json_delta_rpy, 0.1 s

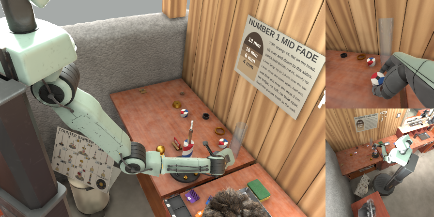R 589 -395 807, 37 49 -79, 80 -60 0, 25, tips 19 25 149, 20 85 150, 8 53 77, -13 50 69. Base. Camera -323 -575 1836, 68 37 -64, 51 -86 5

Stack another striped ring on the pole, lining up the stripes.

{"arm": {"position": {"x": 0.1, "y": 0.2, "z": 1.3}, "grip": 0.08}}
